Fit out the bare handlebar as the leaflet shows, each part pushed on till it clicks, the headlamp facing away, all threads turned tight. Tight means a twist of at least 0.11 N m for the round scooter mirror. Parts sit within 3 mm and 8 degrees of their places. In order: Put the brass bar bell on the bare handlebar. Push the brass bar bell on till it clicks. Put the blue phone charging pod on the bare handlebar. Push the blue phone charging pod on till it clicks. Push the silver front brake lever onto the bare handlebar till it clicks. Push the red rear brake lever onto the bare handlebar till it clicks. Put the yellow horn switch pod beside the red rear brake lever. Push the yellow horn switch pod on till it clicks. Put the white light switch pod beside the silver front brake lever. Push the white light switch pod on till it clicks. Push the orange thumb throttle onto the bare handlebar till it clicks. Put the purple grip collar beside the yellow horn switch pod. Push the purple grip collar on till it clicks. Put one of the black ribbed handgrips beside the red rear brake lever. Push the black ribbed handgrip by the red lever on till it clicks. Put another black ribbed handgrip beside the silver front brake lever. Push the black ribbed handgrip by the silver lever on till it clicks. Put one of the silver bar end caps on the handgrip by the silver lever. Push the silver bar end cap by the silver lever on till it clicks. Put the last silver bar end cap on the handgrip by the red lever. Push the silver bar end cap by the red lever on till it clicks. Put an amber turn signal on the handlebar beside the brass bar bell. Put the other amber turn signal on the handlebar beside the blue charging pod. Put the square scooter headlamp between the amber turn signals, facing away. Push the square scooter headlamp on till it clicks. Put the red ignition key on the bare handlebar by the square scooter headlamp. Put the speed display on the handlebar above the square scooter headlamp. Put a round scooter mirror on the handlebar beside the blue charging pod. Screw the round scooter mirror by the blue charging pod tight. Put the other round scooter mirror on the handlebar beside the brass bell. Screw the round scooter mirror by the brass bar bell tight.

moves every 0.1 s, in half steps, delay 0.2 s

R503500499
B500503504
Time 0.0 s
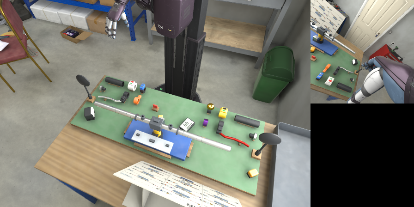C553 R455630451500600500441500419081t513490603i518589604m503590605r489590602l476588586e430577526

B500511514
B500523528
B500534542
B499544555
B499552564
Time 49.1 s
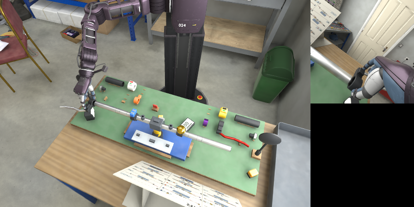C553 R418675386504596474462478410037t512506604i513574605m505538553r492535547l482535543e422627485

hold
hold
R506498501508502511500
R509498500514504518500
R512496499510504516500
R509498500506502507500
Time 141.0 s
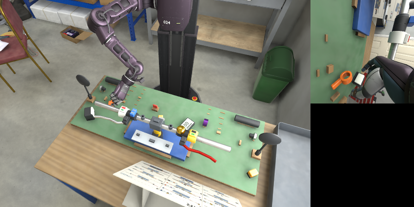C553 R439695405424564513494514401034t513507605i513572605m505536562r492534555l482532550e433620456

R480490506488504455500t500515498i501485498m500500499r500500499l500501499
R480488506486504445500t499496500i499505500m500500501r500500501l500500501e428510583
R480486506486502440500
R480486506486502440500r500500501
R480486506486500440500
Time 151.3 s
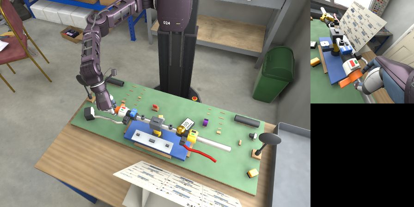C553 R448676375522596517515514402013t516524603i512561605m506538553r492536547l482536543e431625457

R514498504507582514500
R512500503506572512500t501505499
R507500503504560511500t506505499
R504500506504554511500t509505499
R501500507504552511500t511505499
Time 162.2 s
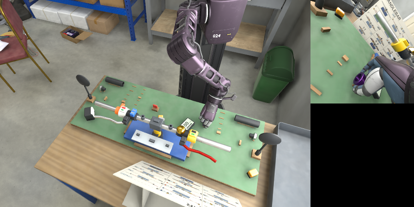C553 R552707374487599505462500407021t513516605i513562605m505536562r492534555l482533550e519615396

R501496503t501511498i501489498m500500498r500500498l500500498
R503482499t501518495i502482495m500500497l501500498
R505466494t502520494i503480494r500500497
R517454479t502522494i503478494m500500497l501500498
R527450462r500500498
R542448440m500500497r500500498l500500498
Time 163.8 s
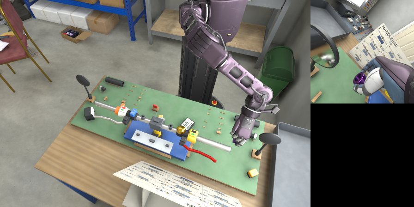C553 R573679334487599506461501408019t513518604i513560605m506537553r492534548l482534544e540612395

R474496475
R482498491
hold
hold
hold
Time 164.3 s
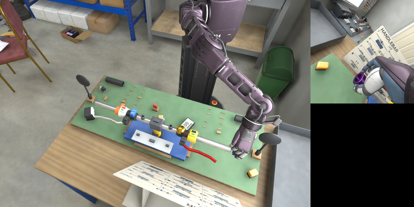C553 R568678324487599505461500408019t513518604i513560605m506538553r491535547l482535543e541615395

hold
hold
R496498505501502503500
R491498505
R491498505501500503500
R493498506
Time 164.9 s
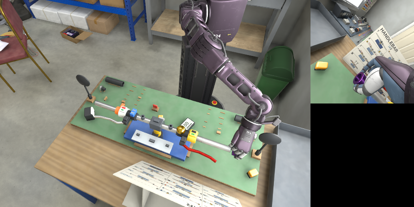C553 R568678325487599505461500408019t513518604i513560605m506538553r491535547l482535543e541615395

R495498506
R495498506
R493500506
R493500506
hold
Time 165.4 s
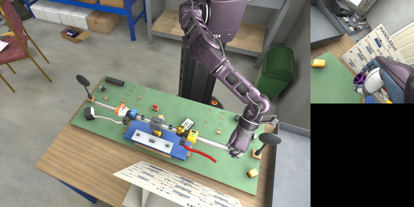C553 R566678325486599506461500408019t513518604i513560605m506538553r491535547l482535543e539614395

hold
R501498503
hold
hold
R476498513
R450498525
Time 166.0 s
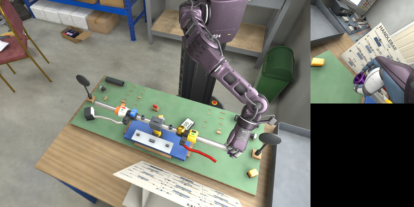C553 R564678326486599506461500408019t513518604i513560605m506538553r491535547l482535543e537614395

R424498535
R415498539
R411498542
R419498539
R436498532
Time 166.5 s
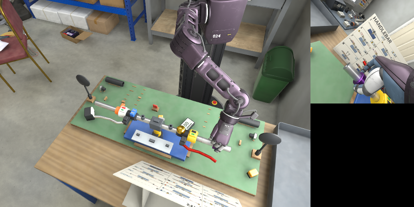C553 R547678333486599505461499408019t513518604i513560605m506538553r491535547l482535543e518608398

R457498522
R479498512
R493498506t503522494r500501500
hold
hold
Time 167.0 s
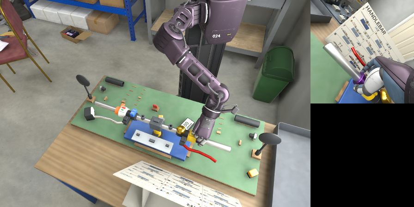C553 R536678338486599506461500408019t513518604i513560605m506538553r491535547l482535543e507607401

Rt501511498i501489498
Rt499500500i500500501r500499500
Rt499498500i500502500
Rt499496500i500504500
Rt500493500i500507499m500499502r500500501l500500501
Rm500499505r500499505l501498502
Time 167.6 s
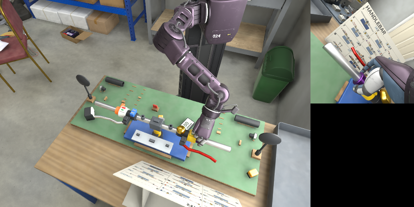C553 R536678338486599506461500408022t513515605i513562606m506538553r492535547l482535543e507607401

Rt500497500i500503500r500499504l500498504
Rm500500505l500499503
R509498500i499500500m500500505r500500502l500500502
R523498493499500497500l500500503
R527500490t500501500r500500502l500500502
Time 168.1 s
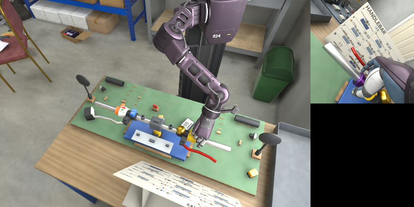C553 R536678338486599506461500408030t513510605i513568606m506537559r492534551l482533546e508607401

Rr500500502
Rl501500501
Rr500500502
hold
Rt499506500i500494500l500500501
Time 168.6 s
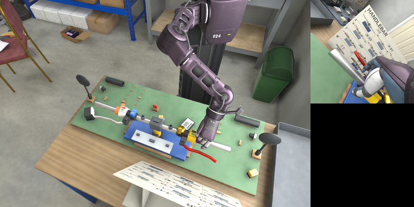C553 R540678336487599506461500408030t513510605i512568605m506537562r492534554l482533549e510607400

Rt499512500i500488500
Ri500488500
R501498503t501504499i501496499
Rt500503500i500497500
Rt501503499i501496499
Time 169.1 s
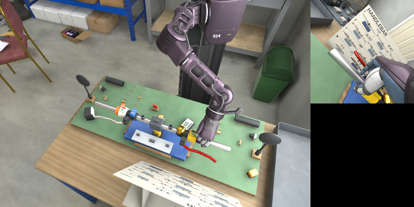C553 R540678336487599506461500408014t512521605i512557606m506537562r492534555l482533550e510607400

Rt501507498i501491498m500500499r500500498l500500499
Rt500501500i500499500m500500501r500500501l500499500
Rt500505499i500496499m500500499r500500499l500500499
Rt501510498i501492498m500500497r500500498l501500498
R501498503t501511497i501491497m500500497
Rt501511497i501490497m500500497r500500498l501500498
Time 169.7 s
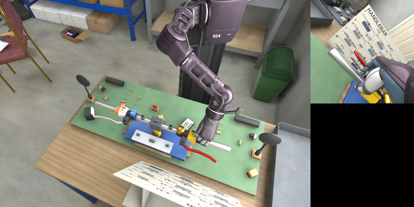C553 R540678336487599506461500408010t513523604i513554605m506537561r492534554l482533549e510607400

R496498505500498500500t501511497m500500497r500500498l500500498
R487498509500484500500r500500498
R475498515500474500500m500500497r500500498l500500498e446508521
R465498517500486500500t499511497r500500498e451508519
R463498518500504500500t495510497m500500498r500500498l501501498
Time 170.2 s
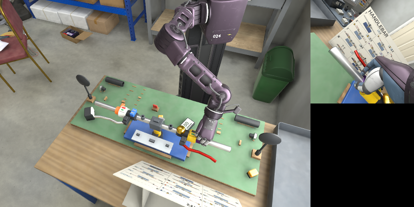C553 R539678337487599505467500406009t515524604i513553605m506537557r492534551l482533546e508607401

R465500517501490503500t495510497m500500498r500500498
R471500515501470503500e455518521
R472500513501484503500i500489497m500501498r500501499l500501499e470520512
R471502510501512503500
R472502509501520503500
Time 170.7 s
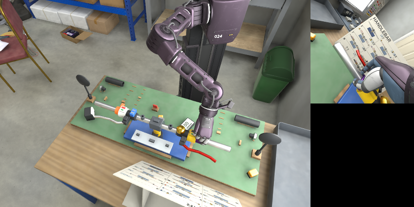C553 R537677338487599502483500401006t523528603i515556605m506537553r492534549l483534544e498610405

R474502508
R486502502501510503500t492507498r499501499l499500499
R499502497501512503500
R501502498
hold
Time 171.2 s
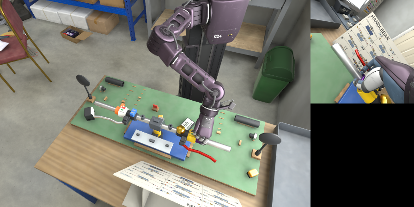C553 R538677338487599503474500403008t520526603i515555605m506538552r492535548l482535543e500610404

Rt497508498i501489497r500501499
Rt497508498i500490497
Rt497507498i500491497
R497500501499508502500t498504499i500496499
R505496498499520502500t501500500i501500500r500499500
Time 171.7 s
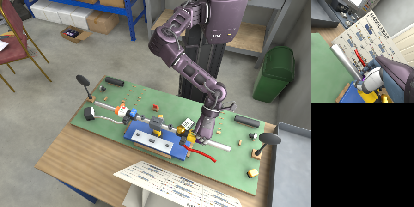C553 R538677337487599504472500404009t518525604i514554605m506538552r491536547l481535542e502611403

R511486496500524500500t501498500i501503500
R513472495t501497500i500504500
R519464502i500504500
R524466511t499498500m500499502r500500501l500500501e513472502
R536478522t497498500i499502500m500499506r500499505l501499502e522466500
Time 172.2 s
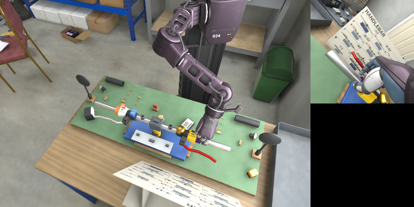C553 R539674336487599505461500408013t518522604i514557605m506538552r491535547l481535542e506610401

R551492533499500497500t496498500m500498506r500499504l501498505e526474497
R569508546t496498500m499499506l501499503e531482495
R586524556498500495500m499500505r500500504l500500502e549482490
R598534564498500495500l500500501e564488486
R603538567496500494500r500500504e577486488
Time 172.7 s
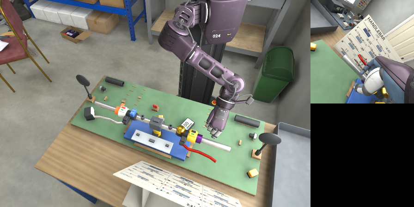C553 R554673345490599504461500408016t514519604i513560605m505536560r491534552l482533546e515603400

R603540567497500492500r500500502l501500501e581496487
R604540565497500492500l501500501e578508488
R603542567497500492500l500500501e583524488
R603542567497500492500l500500501
R599540562l500500501e587526499
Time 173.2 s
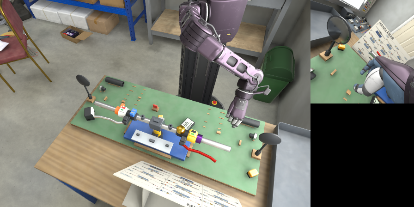C553 R577682360495600502461499408017t513519604i513560605m505537562r491534555l482533548e530602397

R589540555498500495500l500500501e589526504
R572540545l500500501e567536503
R547538531e538548498
R524528516l501500501e515542496
R510512507
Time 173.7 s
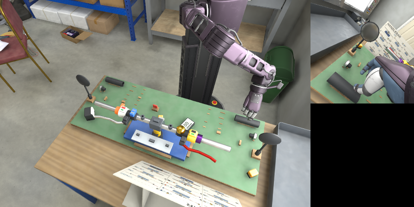C553 R600694374499600500461500408017t513519604i513560605m505537562r491534555l482533549e552612397

hold
R501498503
hold
hold
hold
hold
